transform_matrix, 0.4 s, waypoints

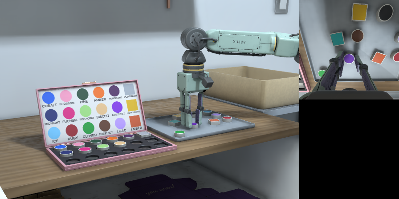R 651 70 29, 0 0 -100, -3 -100 0, 30. Base. Camera -332 812 345, 84 -50 -20, -52 -86 -1
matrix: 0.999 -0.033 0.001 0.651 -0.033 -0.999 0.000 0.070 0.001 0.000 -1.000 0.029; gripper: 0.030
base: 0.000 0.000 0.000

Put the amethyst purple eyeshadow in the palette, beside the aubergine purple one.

matrix: 1.000 -0.025 0.000 0.649 -0.025 -1.000 0.003 0.077 0.000 -0.003 -1.000 0.049; gripper: 0.027
base: 0.000 -0.001 0.000
